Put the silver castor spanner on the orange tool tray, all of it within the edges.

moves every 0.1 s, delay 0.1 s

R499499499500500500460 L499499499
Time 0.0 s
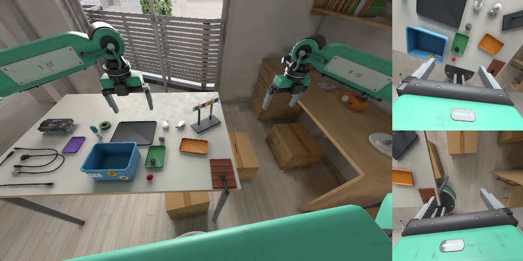C548 R584592370500600500599500516110e644550300 L444583352500600500599500515110e370540297

R494502501501499500460
R486506504504498501460
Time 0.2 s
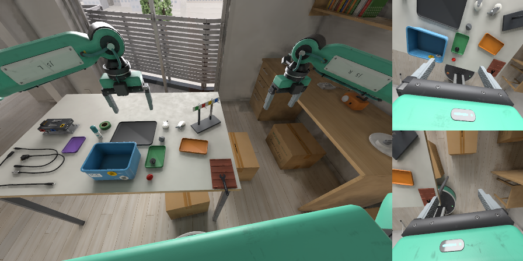C548 R584592371500600501599500516089e644550300 L444583352500600500599500516110e370540297

R476511508508497503460
R468515512513495505474
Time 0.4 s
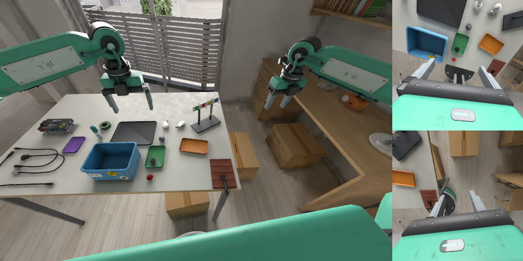C548 R580594372498600505598501518049e644551301 L444583352500600500599500515110e370540297

R464516514516494506500
R463517514517494507500
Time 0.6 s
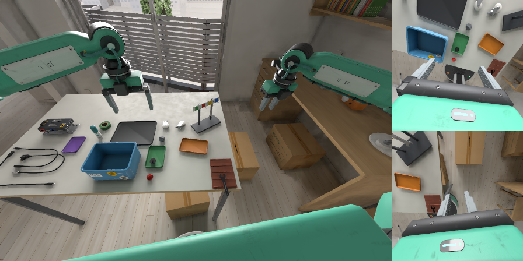C548 R571599376493598518597503523034e643553303 L444583352500600500599500515110e370540297

R463517515518493507500
R463517516518493507500
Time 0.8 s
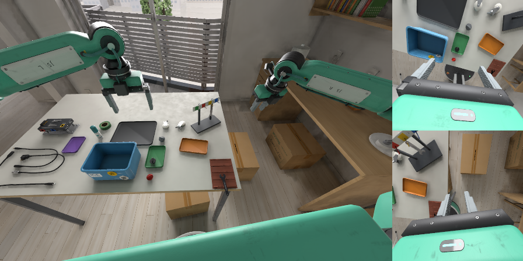C548 R563603380487595530596505529034e642555304 L444583352500600500599500515110e370540297

R464517516517493507500
R464518516517493507500e492511510
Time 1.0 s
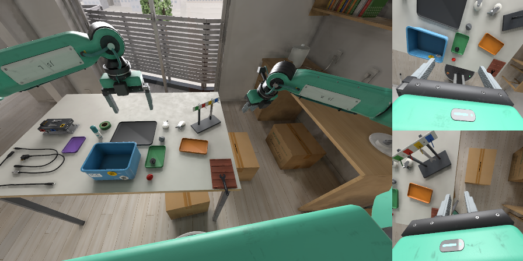C548 R555607383480589540594505534034e641558305 L444583352500600500599500515110e370540297

R465518517518493507500e492511510
R465517517518493506500
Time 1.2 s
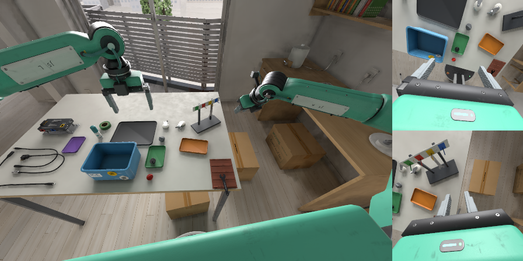C548 R549610386475584548592505538034e640559306 L444583352500600500599500515110e370540297

R466517517518494506500
R467518518518494507500
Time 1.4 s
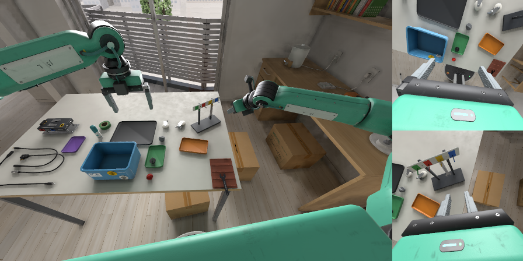C548 R540614391468574559590504544034e637563310 L444582352500600500599500515110e370540297

R469520520517493507500
R472520522517493507500
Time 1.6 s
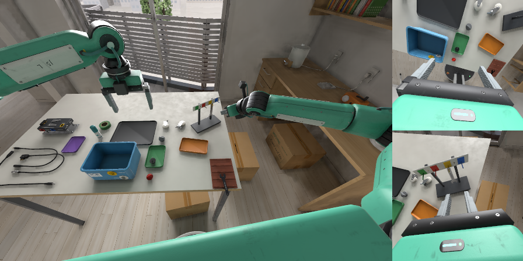C548 R535618395462566565588503548034e636566311 L444582352500600500599500515110e371540297

R478518519513495505500
R486515514508497503500
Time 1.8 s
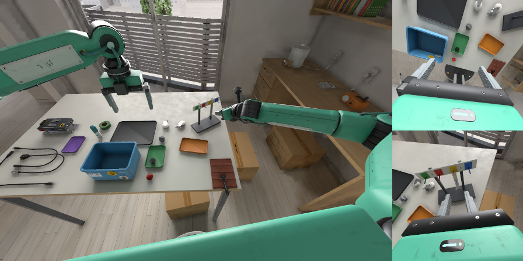C548 R529622400456557569585501553034e632572314 L444582352500600500599500515110e371540297

R493509509
R497504504
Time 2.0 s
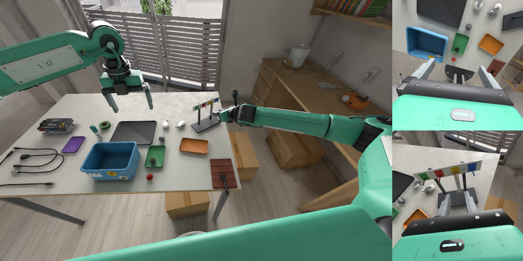C548 R526626403454553571584500554034e629577315 L444582352500600500599500515110e370540297

R499500501
hold
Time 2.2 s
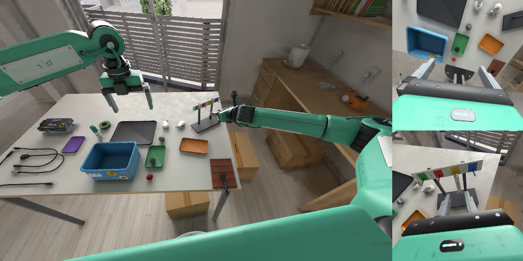C548 R526626403454553571584500554034e629578316 L444582352500600500599500515110e370540297

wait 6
R499498498
hold
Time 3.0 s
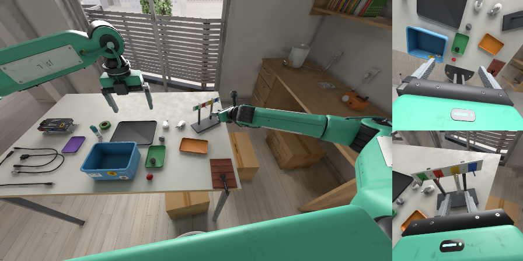C548 R526626403454553571584500554034e629578316 L444582352500600500599500515110e370540297

R500498499
hold
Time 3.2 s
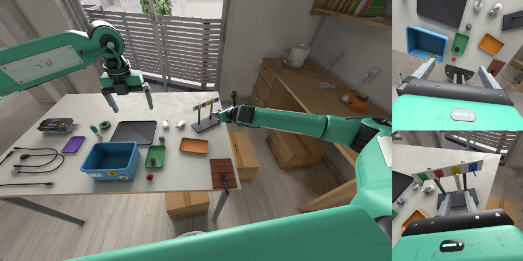C548 R526626403454553571584500554034e629578316 L444582352500600500599500515110e370540297

hold
R498501502
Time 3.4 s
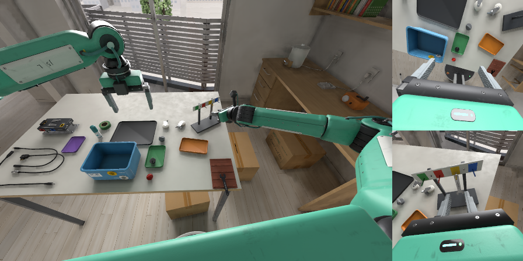C548 R526626403454553571584500554034e629578316 L444582352500600500599500515110e370540297

R496504508
R493507513
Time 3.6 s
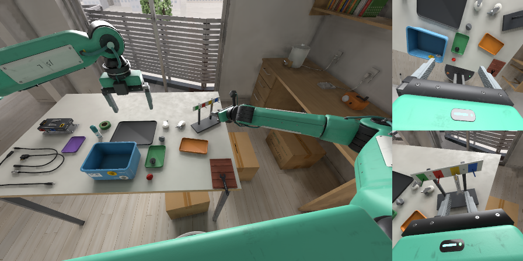C548 R526627404454553571584500554034e629578316 L444582352500600500599500515110e370540297

R490510517
R490510517
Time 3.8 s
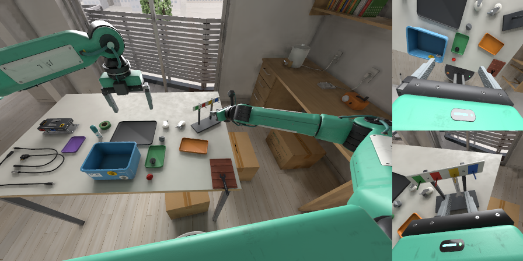C548 R523629409454553571584500554034e624579319 L444582352500600500599500515110e370540297

R492509513
R495505507 L500499498
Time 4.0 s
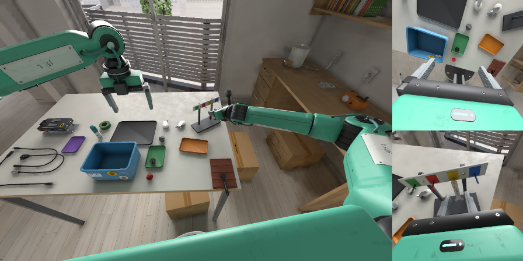C548 R521632412454553571584500554034e622581321 L444582352500600500599500515110e371540297

R498501502
hold
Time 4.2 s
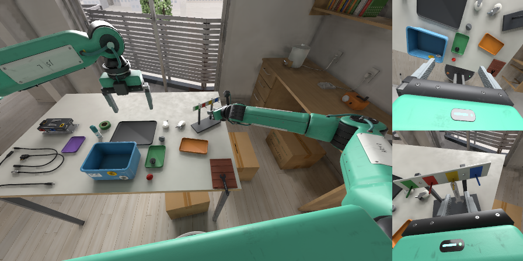C548 R521632413454553571584500554034e621581322 L444582352500600500599500515110e371540297

hold
hold
R499499499500500500466
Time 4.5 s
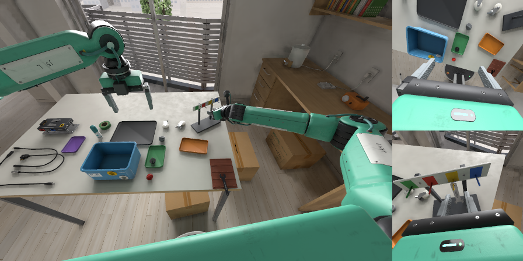C548 R521632413454553571584500554034e621581322 L444582352500600500599500515110e370540297

hold
hold
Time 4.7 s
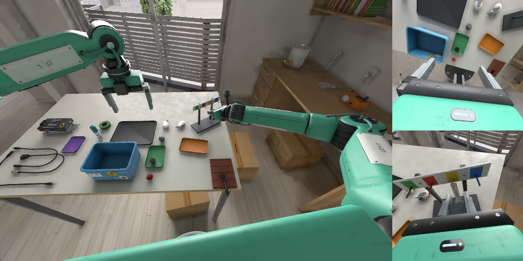C548 R521632413454553571584500554019e621581322 L444582352500600500599500515110e370540297

hold
R501499497
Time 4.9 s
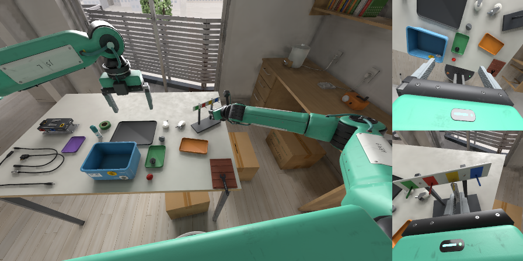C548 R521632413454553571584500554011e621581322 L444582352500600500599500515110e371540297

R504498493
R506497489
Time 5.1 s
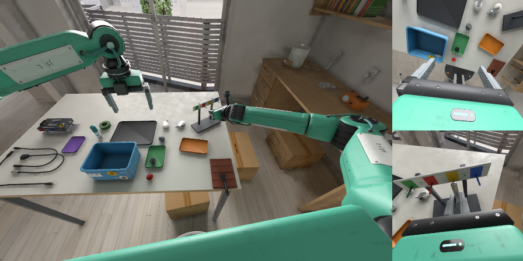C548 R522632412454553571584500554011e622581321 L444582352500600500599500515110e371540297

R508496485
R510496483499501500500
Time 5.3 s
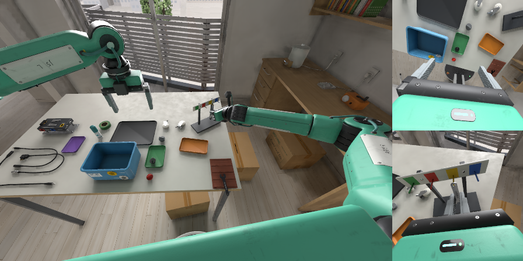C548 R523631409454553571584500554011e624581319 L444582352500600500599500515110e371540297

R511496481496505502500
R510496480492510504500
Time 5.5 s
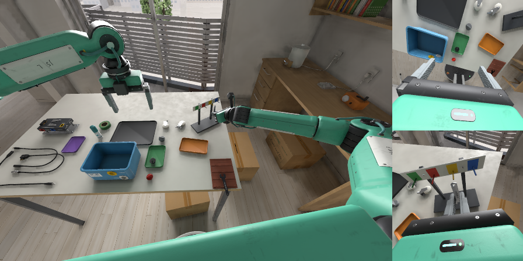C548 R526631405456554571586503551011e627581317 L444582352500600500599500515110e370540297

R506497481490512506500
R504497482489513507500
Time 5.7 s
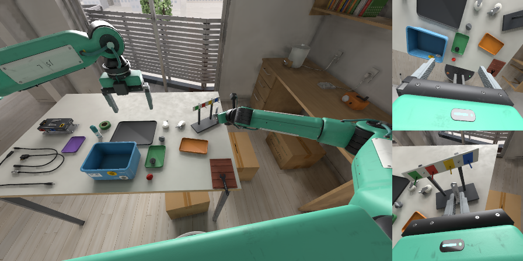C548 R527630401460558571590510542011e628581315 L444582352500600500599500515110e370540297

R501497483488513506500
R498497484489513506500
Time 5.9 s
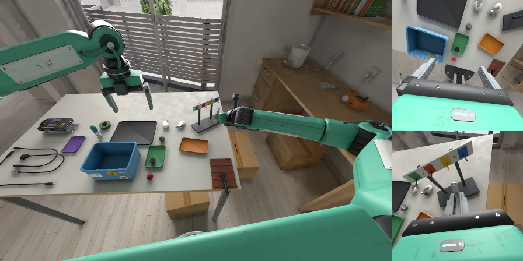C548 R528630398463561570592517534011e629581315 L444582352500600500599500515110e370540297

R496497484489513506500e494499505
R494497484488513507500
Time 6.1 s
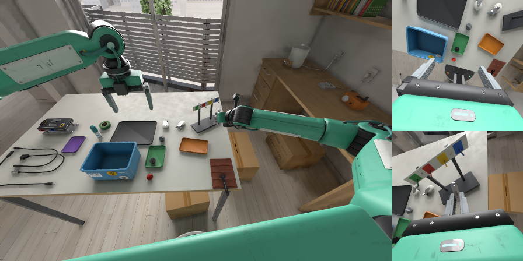C548 R528630395467565568594524523011e628581315 L444582352500600500599500515110e370540297

R492497485489513507500
R490499485489513506500
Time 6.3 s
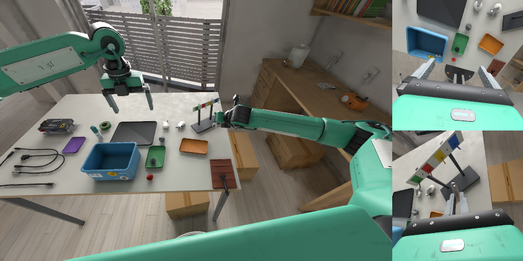C548 R526630391470571564594532509011e626582317 L444583352500600500599500515110e370540297

R489498486488513506500
R488498488488513506500
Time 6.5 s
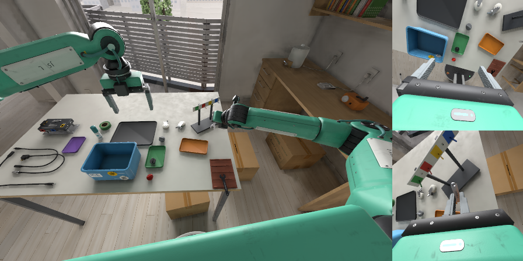C548 R523630388473575560593536496011e624583319 L444583352500600500599500515110e370540297

R488499488489513506500
R488499488489513506500
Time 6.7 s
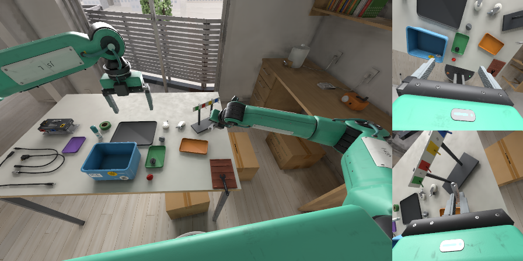C548 R521629386475578557591539487011e622583320 L444583352500600500599500515110e370540297

R487500487489513507500
R487500488489513507500
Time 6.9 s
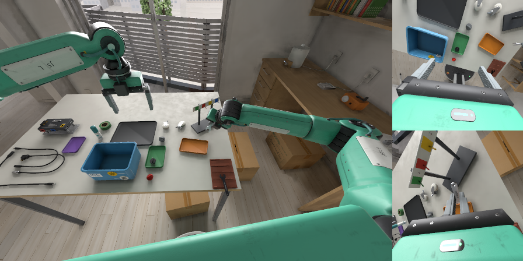C548 R518630383477582552586543471011e618585322 L444583352500600500599500515110e370540297

R487501488488513506500
R486500489488513506500
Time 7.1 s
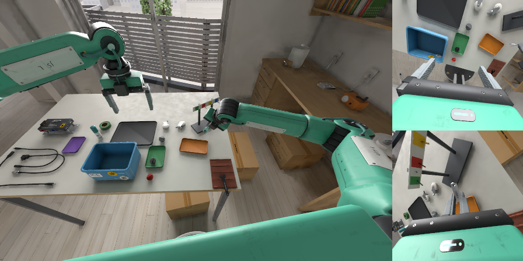C548 R515630381477586546580543459011e615587324 L444583352500600500599500515110e370540297

R486501489489513506500
R486502489489513507500
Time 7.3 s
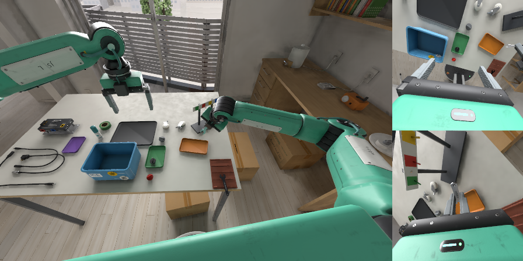C548 R513630379478588542575543450011e614587325 L444583352500600500599500515110e371540297

R486502490489513507500
R485503490489513506500
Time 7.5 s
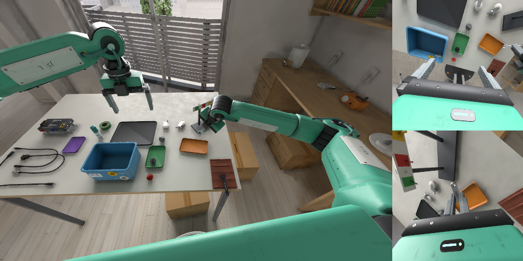C548 R509631376477591535565542436011e610590326 L444583352500600500599500515110e371540297

R486504490489513506500
R486505490489513507500
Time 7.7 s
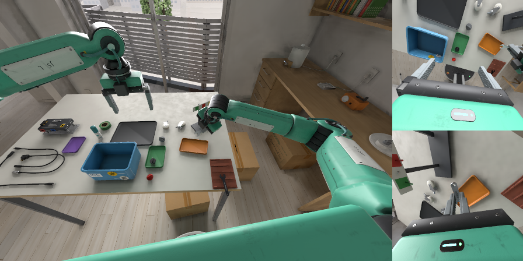C548 R506632374476592530556538427011e607592327 L444583352500600500599500515110e371540297

R487506491489513507500
R487508491488513507500
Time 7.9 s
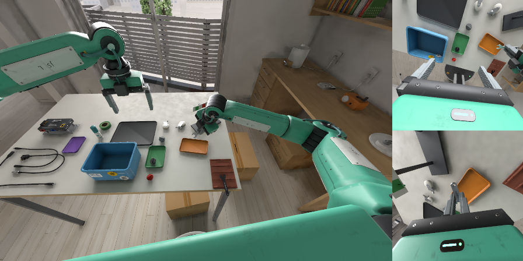C548 R503634373473593524547534418011e604594328 L444583352500600500599500515110e371540297

R488510492488513507500
R489510493489513506500
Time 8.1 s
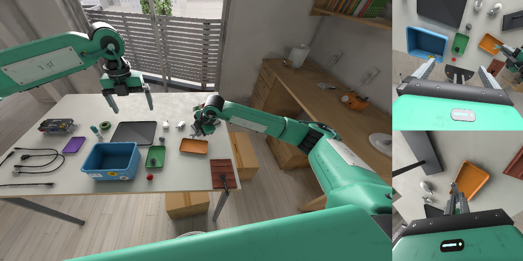C548 R501636371471594519539530413011e603595328 L444583352500600500599500515110e371540297

R491512493489513506500
R492513494489513507500
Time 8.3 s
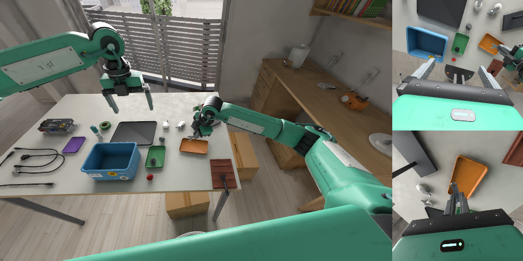C548 R498639370468594513526522406011e601599327 L444583352500600500599500515110e371540297

R494513494489513507500
R495514495489513506500
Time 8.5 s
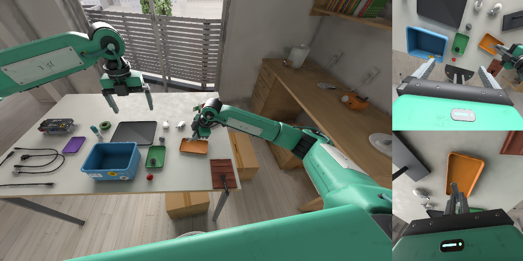C548 R497642369464593508515514402011e600602325 L444583352500600500599500515110e371540297

R496516496489513506500
R497517497490512506500
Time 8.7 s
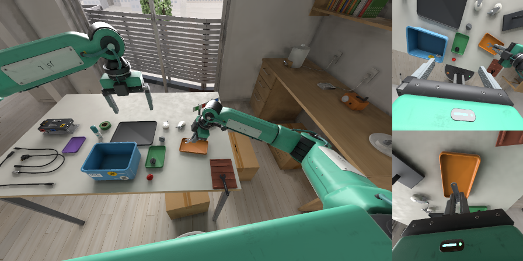C548 R496646368461592504505506400011e600605324 L444583352500600500599500515110e371540297

R498518498494508504500
R500517499498503502500
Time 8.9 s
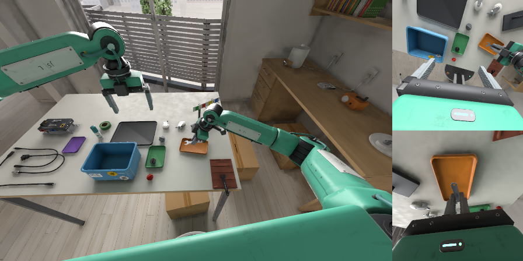C548 R495650368458591501498501400011e600608322 L444583352500600500599500515110e371540297

R500510499
hold
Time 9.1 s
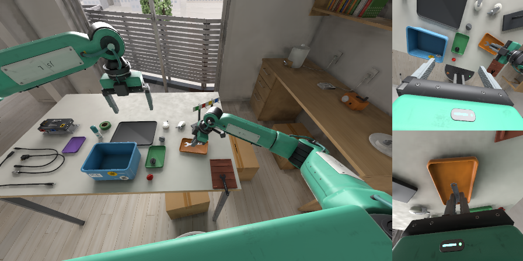C548 R495653368457590501498500400011e600609322 L444583352500600500599500515110e371540297

R500499499
hold
hold
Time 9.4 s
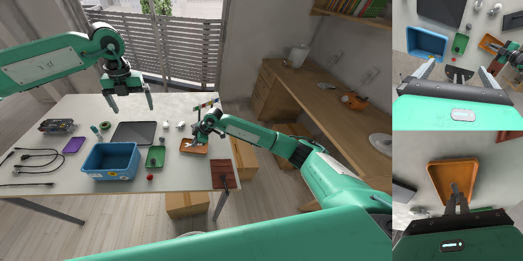C548 R495653368457590501498501400011e600609321 L444583352500600500599500515110e371540297

hold
R501501499
R501502500
R500503500
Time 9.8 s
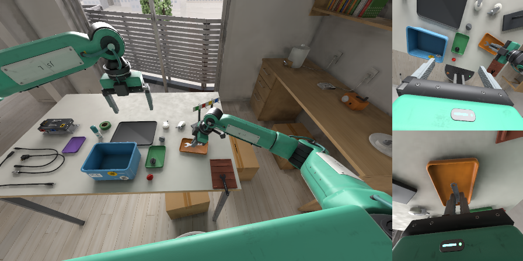C548 R495653368457590501498501400011e600609321 L444583352500600500599500515110e371540297

R500503499
R500503499
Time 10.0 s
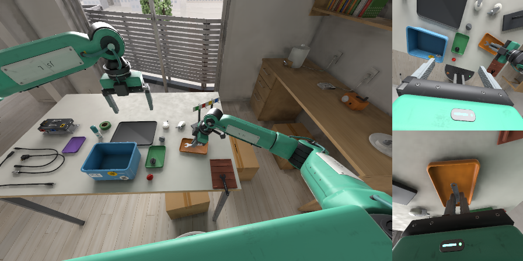C548 R495654368457590501498500400011e600610321 L444583352500600500599500515110e371540297

R500503499
R500504499
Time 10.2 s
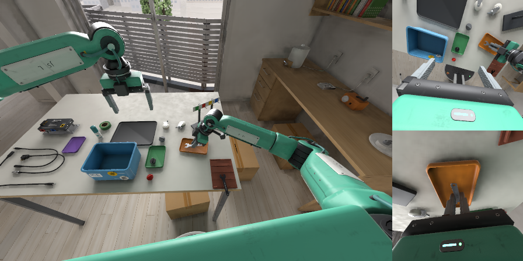C548 R495655368457590501498501400011e600610321 L444583352500600500599500515110e371540297

R501504499
R500504499
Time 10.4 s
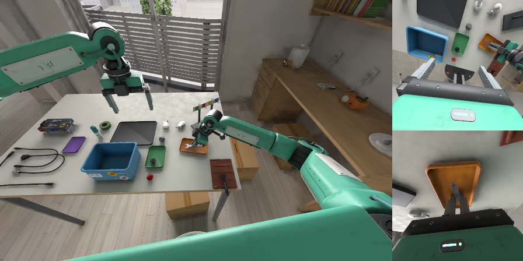C548 R495656368457590501498501400011e600610321 L444583352500600500599500515110e371540297

R500505499
R500499499
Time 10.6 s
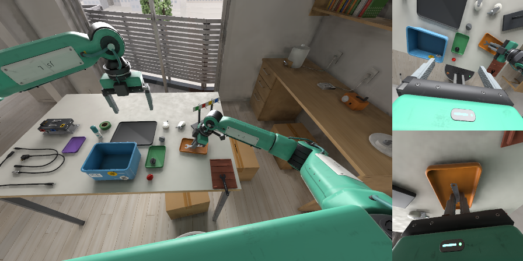C548 R495657368457590502498501400011e600611321 L444583352500600500599500515110e371540298

hold
hold
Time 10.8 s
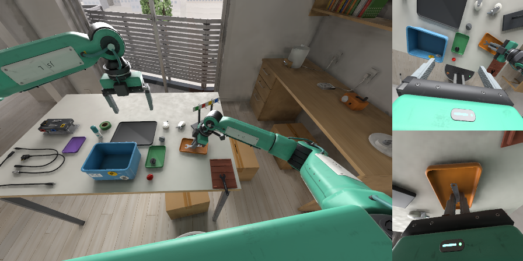C548 R495656368457590502498501400011e600611321 L444583352500600500599500515110e371540298

hold
hold
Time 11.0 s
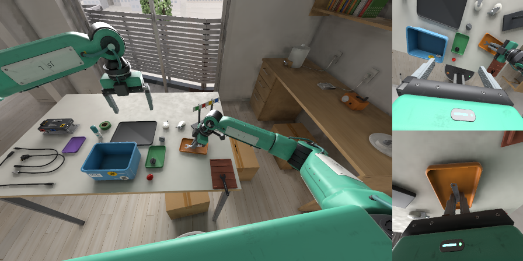C548 R495656368457590501498500400011e600610321 L444583352500600500599500515110e371540297

hold
hold
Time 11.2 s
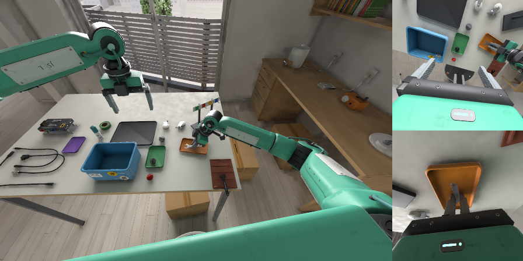C548 R495656368457590501498501400011e600611321 L444583352500600500599500515110e371540297

R500498499
hold
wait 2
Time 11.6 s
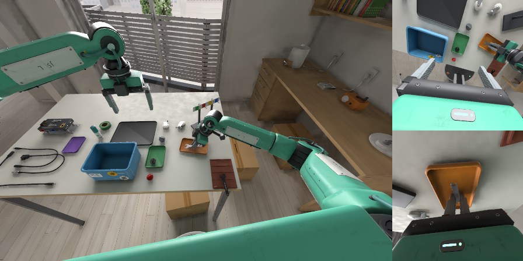C548 R495656368457590501498501400011e600610321 L444583352500600500599500515110e371540297

R501499499500501500517
hold
R500499499500500500500
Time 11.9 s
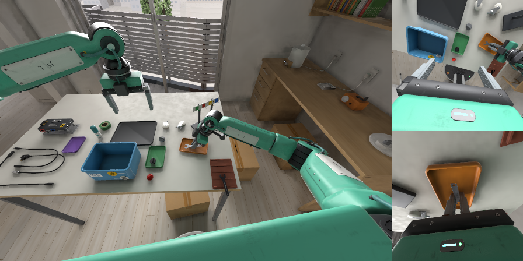C548 R495656368457590502497500400025e600610321 L444583352500600500599500515110e371540297

hold
R500495499
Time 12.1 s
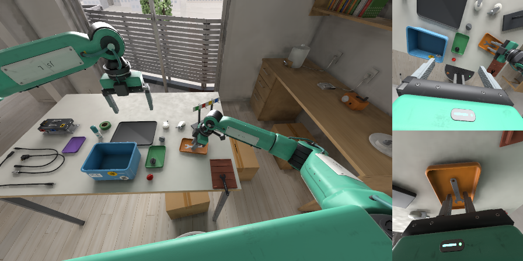C548 R495656368457590502497500400028e600610321 L444583352500600500599500515110e371540297

R500488499
R500478499
